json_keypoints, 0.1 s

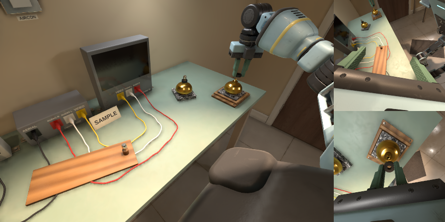R 409 -704 924, -2 0 -100, -76 -65 1, 23. L 453 90 1083, -17 -85 -51, -81 41 -42, 110. Base. Camera 202 -61 1224, 54 -55 -64, -72 -70 0
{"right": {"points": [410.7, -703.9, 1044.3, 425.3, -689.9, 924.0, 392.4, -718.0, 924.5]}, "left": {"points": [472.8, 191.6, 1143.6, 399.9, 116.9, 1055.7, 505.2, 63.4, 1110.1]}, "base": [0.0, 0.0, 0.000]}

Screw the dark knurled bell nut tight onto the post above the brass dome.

{"right": {"points": [416.3, -711.0, 1036.3, 422.4, -704.2, 916.1, 406.4, -717.9, 916.4]}, "left": {"points": [473.0, 191.6, 1143.6, 400.1, 116.9, 1055.7, 505.3, 63.3, 1110.0]}}
